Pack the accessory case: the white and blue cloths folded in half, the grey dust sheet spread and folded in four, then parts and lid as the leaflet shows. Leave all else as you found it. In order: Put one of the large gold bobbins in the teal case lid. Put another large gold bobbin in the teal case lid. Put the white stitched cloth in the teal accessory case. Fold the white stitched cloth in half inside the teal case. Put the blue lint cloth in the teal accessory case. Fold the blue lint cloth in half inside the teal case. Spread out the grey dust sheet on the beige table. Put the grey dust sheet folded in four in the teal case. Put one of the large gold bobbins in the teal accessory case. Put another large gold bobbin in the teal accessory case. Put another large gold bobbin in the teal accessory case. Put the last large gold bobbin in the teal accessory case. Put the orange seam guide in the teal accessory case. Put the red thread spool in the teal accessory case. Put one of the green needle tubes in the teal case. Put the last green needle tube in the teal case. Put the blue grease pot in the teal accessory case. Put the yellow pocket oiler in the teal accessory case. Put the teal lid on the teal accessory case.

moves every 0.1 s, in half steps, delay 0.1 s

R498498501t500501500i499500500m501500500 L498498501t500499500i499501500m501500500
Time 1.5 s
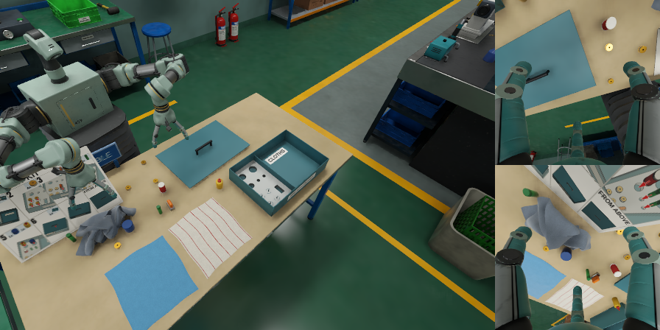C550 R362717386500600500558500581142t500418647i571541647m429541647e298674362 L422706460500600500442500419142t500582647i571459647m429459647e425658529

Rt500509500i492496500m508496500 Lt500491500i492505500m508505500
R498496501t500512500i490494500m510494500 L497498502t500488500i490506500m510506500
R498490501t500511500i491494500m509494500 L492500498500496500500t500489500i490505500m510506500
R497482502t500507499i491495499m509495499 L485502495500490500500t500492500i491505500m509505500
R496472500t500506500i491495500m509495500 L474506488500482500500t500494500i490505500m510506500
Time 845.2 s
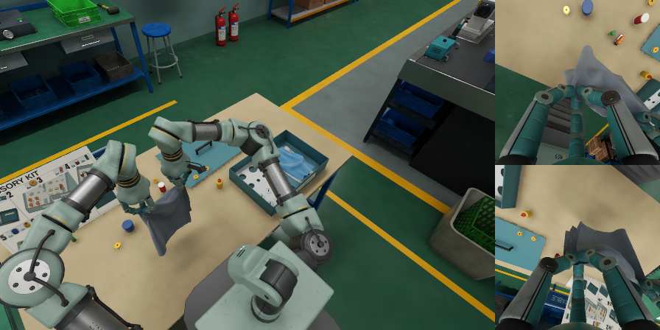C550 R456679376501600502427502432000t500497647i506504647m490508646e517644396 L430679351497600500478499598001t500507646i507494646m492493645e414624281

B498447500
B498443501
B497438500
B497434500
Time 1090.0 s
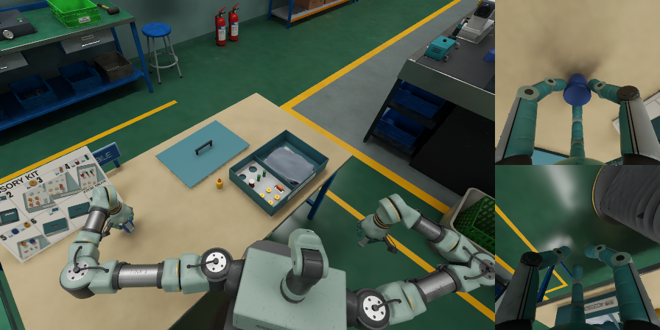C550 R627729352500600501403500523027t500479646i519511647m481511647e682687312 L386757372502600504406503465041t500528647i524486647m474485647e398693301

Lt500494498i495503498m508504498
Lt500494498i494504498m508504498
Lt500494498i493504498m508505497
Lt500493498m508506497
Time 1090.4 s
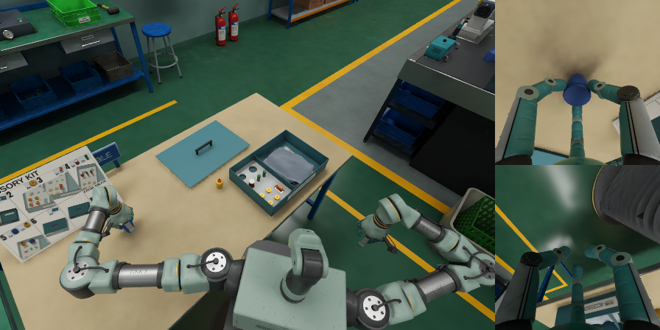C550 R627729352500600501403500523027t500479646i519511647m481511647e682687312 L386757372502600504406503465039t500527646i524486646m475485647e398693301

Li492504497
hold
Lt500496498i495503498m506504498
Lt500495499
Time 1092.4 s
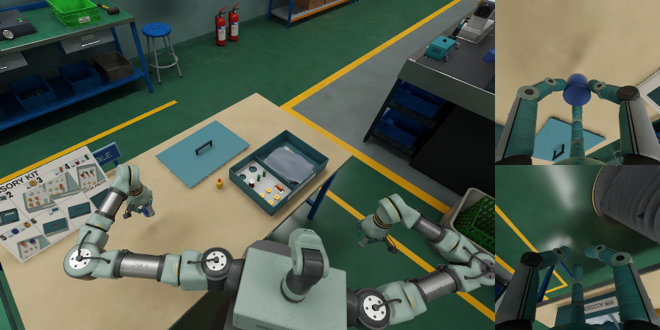C550 R627729352500600501403500523027t500479646i519511647m481511647e682687312 L412737383501600504406503465039t500526647i524486646m475485646e398690310

L621482560
L623484559i494503498
L623482559
L623482559
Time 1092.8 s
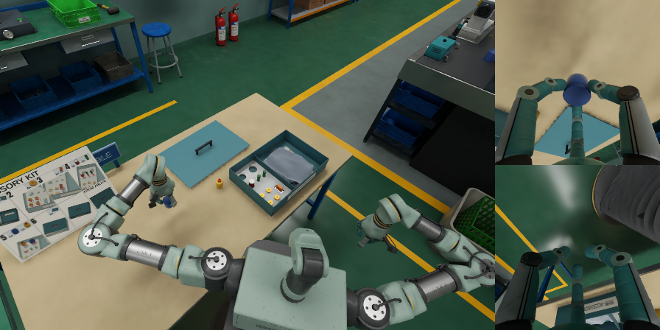C550 R627729352500600500403500523027t500479646i519511647m481511647e682687312 L432734393501600504406503465039t500526647i524486646m475485646e400691327

L622482562
L622484562
L624484561
L621482560
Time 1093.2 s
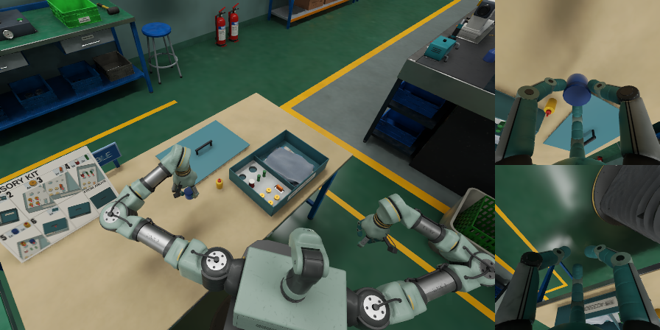C550 R627729352500600501403500523027t500479646i519511647m481511647e682687312 L453732403501600504406502465039t500526647i524486646m475485646e407694348

L621482560
L621482560
L621484560
Re498500501 L620484561e593480597
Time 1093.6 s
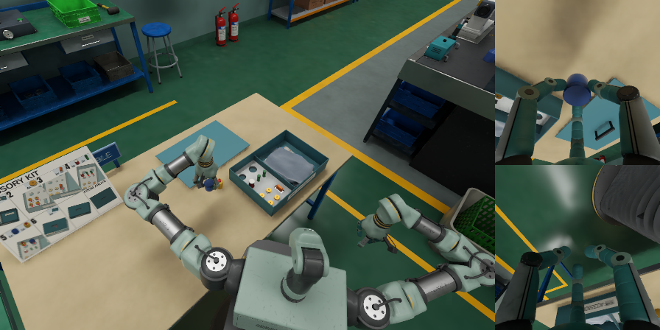C550 R627729352500600501403500523027t500479646i519511647m481511647e682687312 L473730413501600504406503465039t500526647i524486646m475485646e419695367

L613488566e593476586
L603490569e594476577
L593494576i493504498m507504498
L584500579
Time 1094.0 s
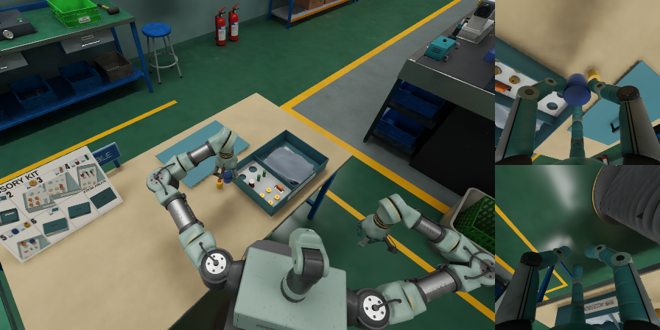C550 R627729352500600501403500523027t500479646i519511647m481511647e682687312 L492728424501600504406502465039t500526647i524486646m475485646e435691382

L577504584i493504497
L574506583t500494498i492504497m508505497
L573504584
L572506582t500493498
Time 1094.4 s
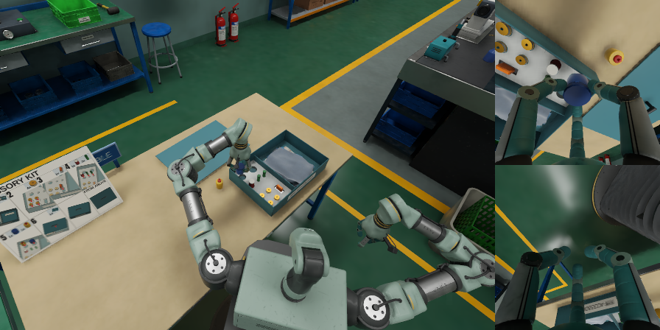C550 R627729352500600501403500523027t500479646i519511647m481511647e682686312 L506729438501600503406502465039t500527647i524487646m475485647e451690392

L567512578
L560522571i492504497
L547534563
L535546551
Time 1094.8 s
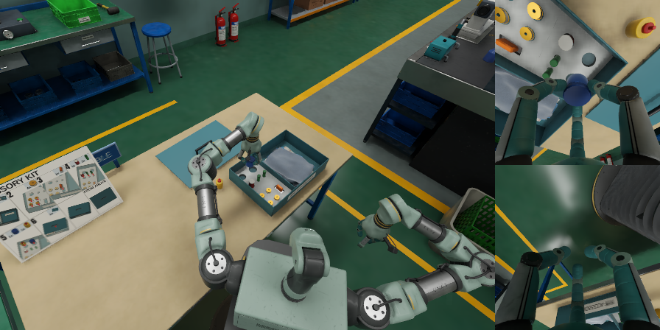C550 R627729352500600501403500523027t500479646i519511647m481511647e682686312 L518732452501600503406502465039t500526647i524486646m475485647e469689398

L521550536
L512548523
L505542511t500495498i493504497m507504497
L502538503t500496499i495503498m506503498
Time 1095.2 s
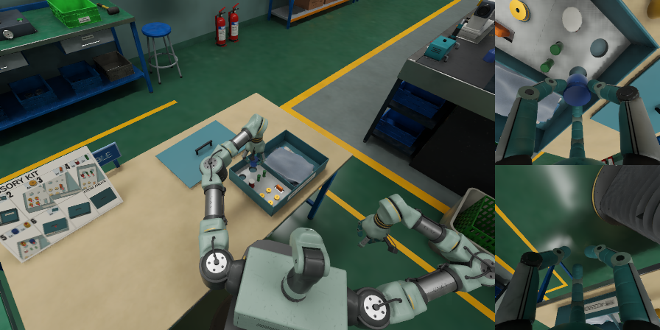C550 R627729352500600501403500523027t500479646i519511647m481511647e682686312 L522740458501600504406502465039t500526647i524486646m475485647e479692400

L500534500
L499528498
L498520497
L498510497
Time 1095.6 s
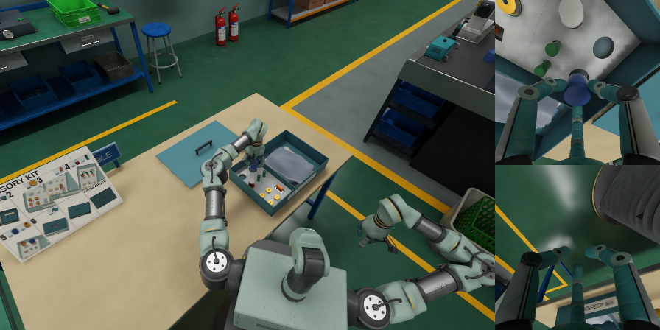C550 R627729352500600501403500523027t500479646i519511647m481511647e682686312 L522746458501600504406503465039t500527647i524487646m475485646e479696400

hold
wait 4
L495498496
hold
hold
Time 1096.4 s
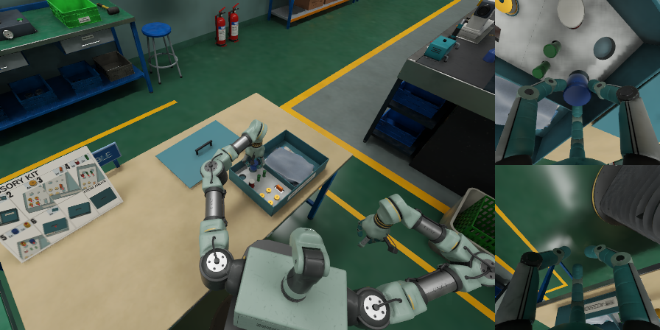C550 R627729352500600501403500523027t500479646i519511647m481511647e682686312 L522748458501600504406503465039t500527647i524487646m475485646e479698400

hold
hold
L499500498
L497502499
L497504499
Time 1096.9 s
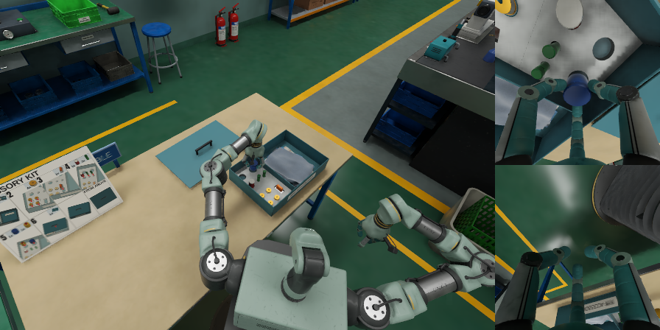C550 R627729352500600501403500523027t500479646i519511647m481511647e682686312 L522748458501600504406503465039t500527647i524487646m475485646e478698400

L496506498
L496508498
L496508498
L497508499
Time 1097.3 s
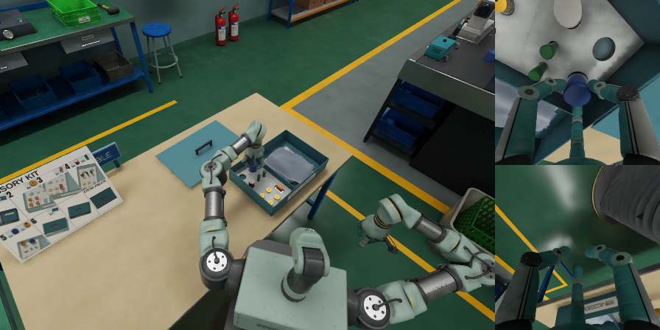C550 R627729352500600501403500523027t500479646i519511647m481511647e682686312 L522749459501600504406503465039t500527647i524487646m475485646e478699400

L499506498
L499506498
L499504498
L499504498
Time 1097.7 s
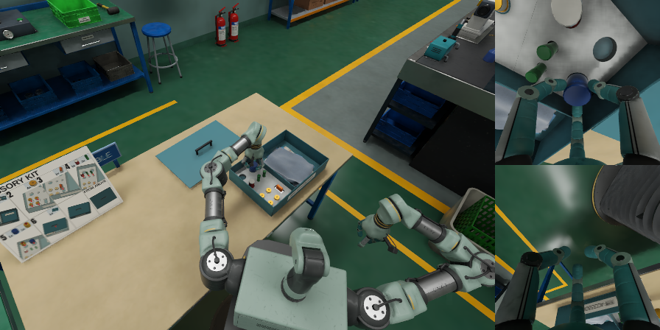C550 R627729352500600501403500523027t500479646i519511647m481511647e682686312 L522751459501600504406503465039t500527647i524487646m475485646e479700400

L498504497
L498504497
hold
hold
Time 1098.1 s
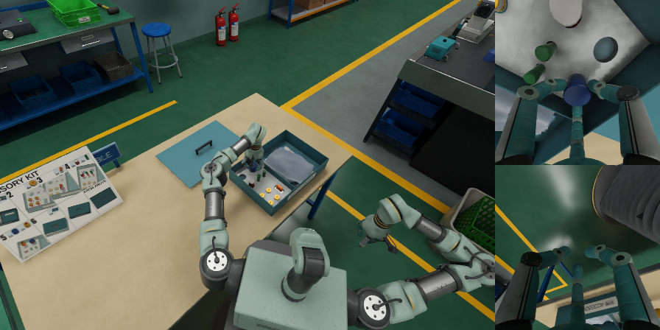C550 R627729352500600501403500523027t500479646i519511647m481511647e682686312 L522752459501600504406503465039t500527647i524487646m475485646e479700400

hold
L498500497
hold
L498504497
L499504498
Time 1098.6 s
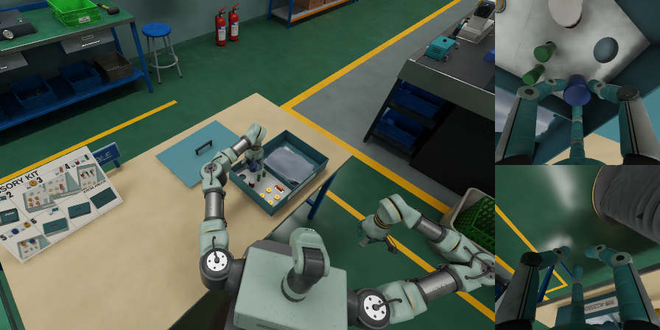C550 R627729352500600501403500523027t500479646i519511647m481511647e682686312 L521753459501600504406503465039t500527647i524487646m475485646e478701400

L499506498t500495498m505504498
L499506498
L498506497
L498506497
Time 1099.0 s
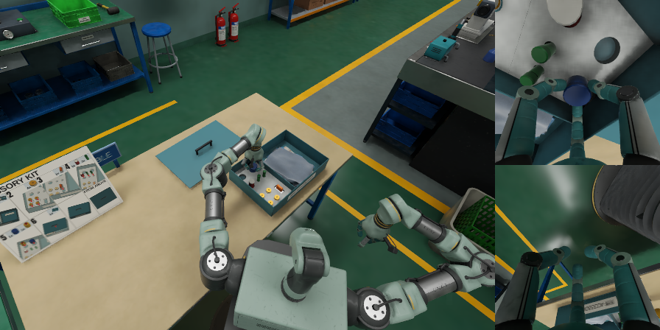C550 R627729352500600501403500523027t500479646i519511647m481511647e682686312 L522754459501600504406503465039t500527647i524486646m475485646e479701400

L498506497
L499506498
L499504498
L499502498
